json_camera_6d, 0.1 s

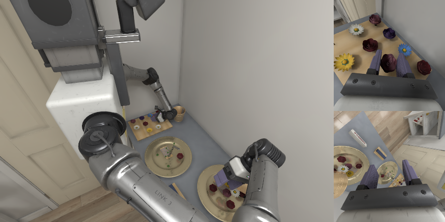R 208 253 571, -56 69 45, -81 -38 -44, 60. L -108 54 1320, -83 18 53, 32 -62 71, 37. Base. Camera 975, 0 -75 -66
{"right": {"position": [0.208, 0.253, 0.571], "rotation": [0.135, 0.615, -0.777, -0.814, -0.377, -0.441], "gripper": 0.060}, "left": {"position": [-0.108, 0.054, 1.320], "rotation": [-0.453, -0.762, -0.463, 0.319, -0.624, 0.714], "gripper": 0.037}, "base": [0.000, 0.000, 0.000]}

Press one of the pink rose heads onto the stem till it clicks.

{"right": {"position": [0.208, 0.253, 0.571], "rotation": [0.135, 0.615, -0.777, -0.814, -0.377, -0.441], "gripper": 0.060}, "left": {"position": [-0.099, 0.058, 1.305], "rotation": [-0.493, -0.731, -0.472, 0.257, -0.640, 0.724], "gripper": 0.037}, "base": [0.000, 0.000, 0.000]}
